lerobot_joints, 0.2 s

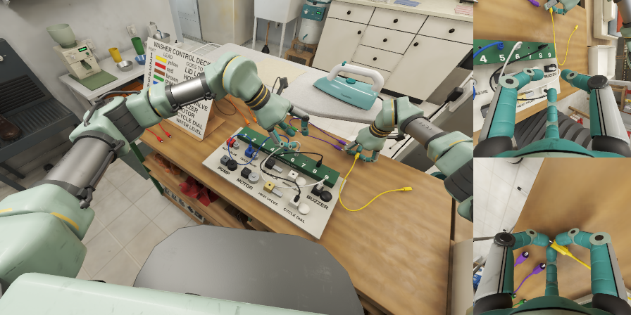R joints 71 39 -78 52 -131 86 15, 641 -409 821, 15 -5 -99, -88 44 -16, 12, tips 0 -14 132, 13 7 132, -12 6 132. L joints 77 19 -71 96 -109 73 -38, 501 -111 1029, 1 -71 -71, 1 -71 71, 33, tips 0 25 147, 21 -12 147, -21 -12 147. Torso joints 379. Base. Camera 103 7 1408, 62 7 -78, 12 -99 0
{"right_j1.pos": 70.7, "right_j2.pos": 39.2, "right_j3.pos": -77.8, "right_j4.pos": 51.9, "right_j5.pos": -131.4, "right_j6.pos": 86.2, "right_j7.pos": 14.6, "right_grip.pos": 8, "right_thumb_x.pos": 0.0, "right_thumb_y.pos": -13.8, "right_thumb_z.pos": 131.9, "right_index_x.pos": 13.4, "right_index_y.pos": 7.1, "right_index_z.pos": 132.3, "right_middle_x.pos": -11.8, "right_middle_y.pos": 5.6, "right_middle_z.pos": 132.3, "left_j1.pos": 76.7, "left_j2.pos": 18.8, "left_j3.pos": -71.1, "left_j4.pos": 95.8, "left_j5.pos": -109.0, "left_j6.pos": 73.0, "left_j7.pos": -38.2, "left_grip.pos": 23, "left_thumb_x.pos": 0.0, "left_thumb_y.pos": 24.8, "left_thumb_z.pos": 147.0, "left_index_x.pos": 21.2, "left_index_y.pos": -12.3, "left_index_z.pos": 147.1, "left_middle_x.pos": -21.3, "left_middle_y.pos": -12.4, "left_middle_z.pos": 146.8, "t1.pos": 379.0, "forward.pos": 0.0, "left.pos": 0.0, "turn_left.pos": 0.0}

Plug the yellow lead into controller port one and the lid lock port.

{"right_j1.pos": 73.2, "right_j2.pos": 41.0, "right_j3.pos": -78.4, "right_j4.pos": 55.5, "right_j5.pos": -131.5, "right_j6.pos": 89.6, "right_j7.pos": 15.4, "right_grip.pos": 0, "right_thumb_x.pos": 0.0, "right_thumb_y.pos": -10.4, "right_thumb_z.pos": 129.9, "right_index_x.pos": 6.3, "right_index_y.pos": 4.0, "right_index_z.pos": 127.9, "right_middle_x.pos": -4.1, "right_middle_y.pos": 2.8, "right_middle_z.pos": 127.9, "left_j1.pos": 76.7, "left_j2.pos": 18.9, "left_j3.pos": -71.1, "left_j4.pos": 95.9, "left_j5.pos": -109.1, "left_j6.pos": 73.0, "left_j7.pos": -38.1, "left_grip.pos": 24, "left_thumb_x.pos": 0.0, "left_thumb_y.pos": 25.4, "left_thumb_z.pos": 147.2, "left_index_x.pos": 21.3, "left_index_y.pos": -12.3, "left_index_z.pos": 147.0, "left_middle_x.pos": -21.8, "left_middle_y.pos": -12.6, "left_middle_z.pos": 146.9, "t1.pos": 379.0, "forward.pos": -0.1, "left.pos": 0.0, "turn_left.pos": 0.0}
